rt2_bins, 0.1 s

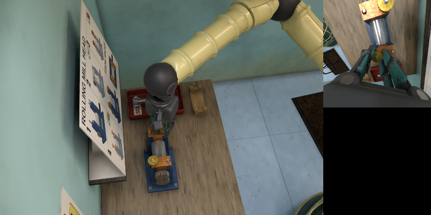R 679 -553 205, 0 0 -100, 62 -78 0, 25. Camera 898 -49 1143, -22 -51 -84, -89 45 -4

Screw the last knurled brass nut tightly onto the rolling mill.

0 128 128 128 128 128 150 174
